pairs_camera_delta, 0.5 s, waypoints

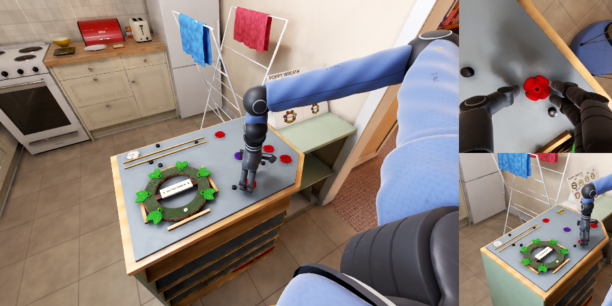R 86 112 827, 0 73 68, -34 64 -69, 57, tips 0 -40 177, 15 39 178, -15 39 178. Base. Camera 682, 0 -73 -68

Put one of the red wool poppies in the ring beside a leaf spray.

position x=+0 y=+4 z=+3 rotation rx=+0.1 ry=-0.1 rz=+0.1 grip=-23 thumb thumb_x=+0 thumb_y=+7 thumb_z=+0 index index_x=+0 index_y=-8 index_z=+0 middle middle_x=+0 middle_y=-6 middle_z=+0 | base forward=+0 left=+0 turn_left=+0.0
